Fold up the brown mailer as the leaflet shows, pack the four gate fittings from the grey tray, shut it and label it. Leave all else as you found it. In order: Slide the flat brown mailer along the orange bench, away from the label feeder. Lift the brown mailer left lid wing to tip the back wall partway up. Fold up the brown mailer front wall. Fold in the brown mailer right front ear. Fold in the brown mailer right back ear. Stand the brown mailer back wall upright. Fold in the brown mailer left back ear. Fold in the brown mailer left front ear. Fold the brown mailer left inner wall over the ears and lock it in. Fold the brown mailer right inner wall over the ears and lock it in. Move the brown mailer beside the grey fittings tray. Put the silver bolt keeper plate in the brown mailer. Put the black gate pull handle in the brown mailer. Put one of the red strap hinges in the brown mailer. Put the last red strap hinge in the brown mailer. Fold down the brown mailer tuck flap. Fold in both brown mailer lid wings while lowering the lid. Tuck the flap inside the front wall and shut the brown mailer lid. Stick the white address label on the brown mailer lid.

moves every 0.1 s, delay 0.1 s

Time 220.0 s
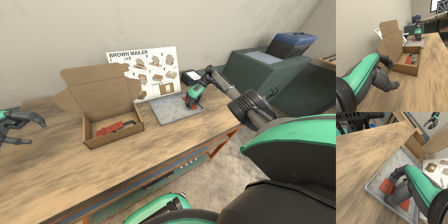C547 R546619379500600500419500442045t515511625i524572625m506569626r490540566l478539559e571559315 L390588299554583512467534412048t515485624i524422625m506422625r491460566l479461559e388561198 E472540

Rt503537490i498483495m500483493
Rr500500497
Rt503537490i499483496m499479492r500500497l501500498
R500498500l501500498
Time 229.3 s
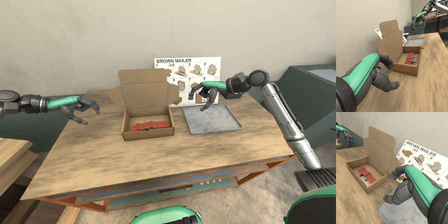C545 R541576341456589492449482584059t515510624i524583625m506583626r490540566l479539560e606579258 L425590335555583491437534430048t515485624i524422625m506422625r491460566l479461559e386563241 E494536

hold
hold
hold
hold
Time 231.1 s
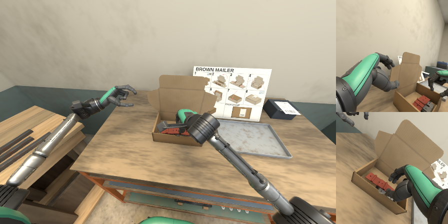C542 R509594329492597523497476597021t516531623i523566624m506567624r490540565l479539559e578593253 L457574357595530506486563424045t515483624i524423625m506423625r490460566l479461560e399582255 E507534

R478529500t500495501 Le510510497
R494533500501501499500 L501499500500499499500
R500532500
R501521500
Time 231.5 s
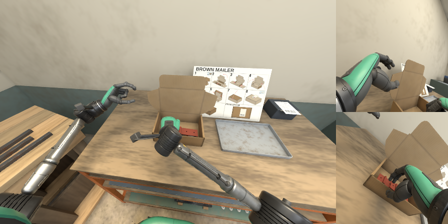C543 R497605329501596527502473596030t515524624i523569625m506569625r490540566l478539559e568595254 L457571359597518514499563423045t515483624i524423625m506423625r490460566l479461560e405588253 E507534

R501508500
R500501500
hold
hold
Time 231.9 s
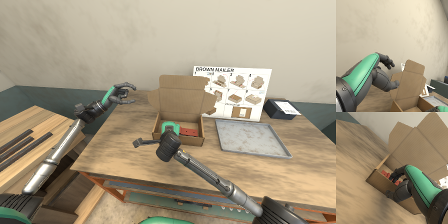C542 R497611329501596528502472596030t515524624i523569625m506570625r490540566l478539559e569596252 L457571359598517514500563423045t515483624i524423625m506423625r490460566l479461560e405588253 E507534

hold
hold
R500498500
hold
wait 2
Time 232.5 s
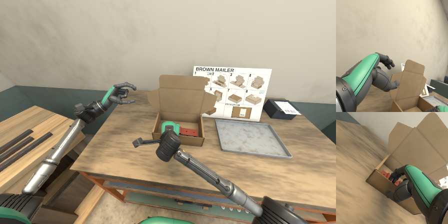C542 R497610329501596528502472596030t515524624i523569625m506570625r490540566l478539559e569596252 L457571359597517514500563423045t515483624i524423625m506423625r490460566l479461560e405588253 E507534

Rt500502500i500497500m500498500 L519491516505501501500
R500500501t500505500i500495500m500495500 L538484530510502501500
L548483532511502501500
Rt500504500i500495500m500495500 L545490522508501501500e528497529
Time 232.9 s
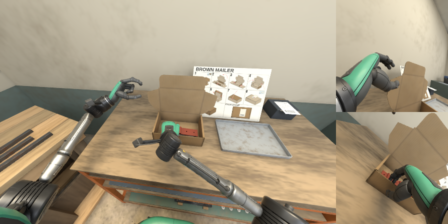C542 R497610330501596528502472596024t515527624i523566625m506566625r490540566l478539559e569596252 L466567367598517513498570428045t515483624i524423625m506423625r490460566l479461560e410588260 E507534

R500500500t500503500i500495500m500495500 L541496511e520499516
Rt500503500i500495500m500495500 L538499502
Rt500503500i500495500m500495500 L537502499501500500500
Rt500504500i500495500m500495500 L535501499503500501500
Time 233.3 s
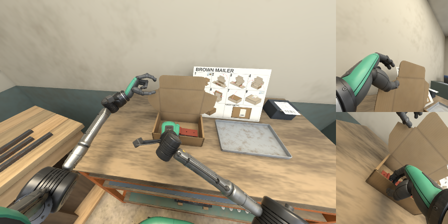C542 R497611330501596528502472596015t515531624i523560626m506560625r490540566l478539559e569596252 L483566371598517513496573432045t515483624i524423625m506423625r490460566l479461560e419588269 E507534

R500500501t500504500i500495500m500495500 L527502499510501501500
Rt500504500i500494500m500495500 L516503498518503502500
Rt500499500i500494500m500495500 L508503496525504503500
Rt500501500i500498500m500499500 L505502495528504504500
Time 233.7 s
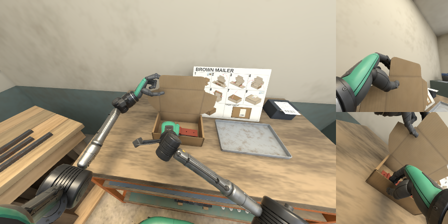C542 R497611330501596528502472596006t515533625i524554626m506554625r490540566l478539559e568596252 L492567370598517514493583445045t515483624i524423625m506423625r490460566l479461560e428590271 E507534

Rt501508498i499497498m500498498r500500499l501500499 L504500492529502504500e511495510
Rt502518494i498494496m499494496r500500497l501500497 L503499489529500505500i500501500
Rt503526489i497489494m499490494 L503500486529499505500
Rt502524490i497487494m499491495r500500497 L503500485529499506500t496499500i501501500
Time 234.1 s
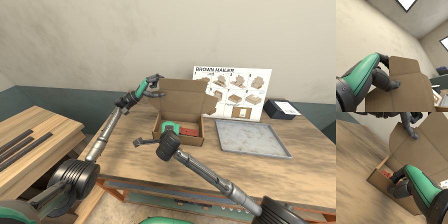C542 R497611330501596527502473596000t516538623i523552625m506551623r490540564l479539558e569596252 L494567367597518519486597481046t519484624i523423625m506423625r490460566l479461560e433588275 E507534

Ri497486494m499490495r500500497l500500498 L502501486529499507500t493499500
Rr500500497l501500498 L502503487530498508500t491498500
Ri497485493r500500497l501501498 L501504489530498508500t488499500
Rm499490494r500500497l500501498 L500506490530497509500t486499499i502502500
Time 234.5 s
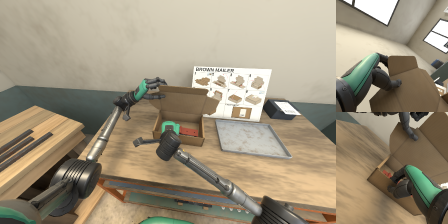C542 R497611330501596528502472596000t515539623i522553625m506551624r490540561l479539555e569596252 L494568362595517527477596519045t523483625i523423625m506423625r490460566l479461560e434588275 E507534

L499507493530496510500t485500499e492497501
Ri501485493r500501497l500500498 L498509494529495511500t486500499
L497515496527493511500t486502499i502502500
Rm502490494l500501498 L498523498522492510500t485504499
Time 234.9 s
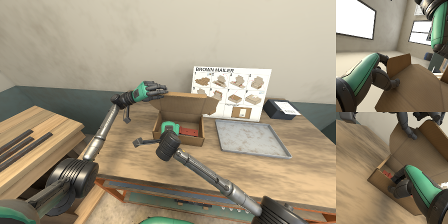C542 R497611330501596527502473596000t515539623i521552625m503551623r491540558l479540553e569596252 L493570359591517538464578551040t518478624i523423625m506423625r490460566l479461560e432587276 E507534

L499529504505492503500t487507499
Rt501522491i496486494r499501499 L501531508489493496500t491510500
L501523507487496494500t496511501i502505500
Lt500509501i501506500
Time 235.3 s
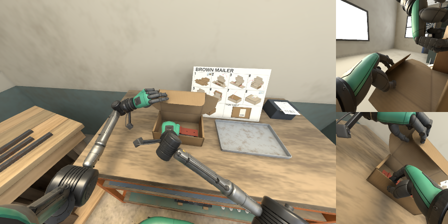C542 R497611330501596528502472596000t516538623i523552625m508550623r490541556l478541551e569596252 L493580361586517548458576549045t506481623i525420626m506422625r490460566l479461560e432591272 E507534

Rt500522490m497491495r500502499l500501500 Lt503506501i500506500m500502500
L499502501499500501500t505504501m501503500
Lt506500500i499505499m501501499
Lt506490500i498505499m500504499r500500499l500500499
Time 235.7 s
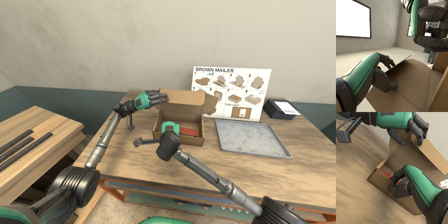C542 R497611330501596527502473596000t516539623i522552625m507550623r490543556l478542551e569596252 L493581361587516547459578547051t509488624i526422626m506421626r490460566l479461560e434591271 E507534

Lt505489499r500500497l500500498
L499495498504501503500l500500497
L498484495512503507500t502503500i499501500m500501500r500500501l500500501
L498475495509506506500i500501500
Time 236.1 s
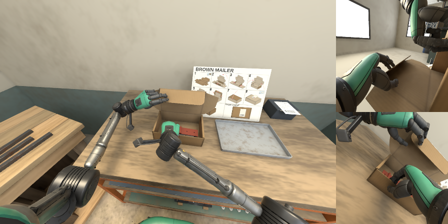C542 R497611330501596527502473596000t516539623i522552625m507550623r490543556l478542551e568596252 L493580361587517547458575551039t515478624i524423625m506424625r490460564l478461558e433591272 E507534

L499473498496508499500t500505501
L501478501482508493500
L502485504475506490500i500503499e503497505
L497490504472503490500
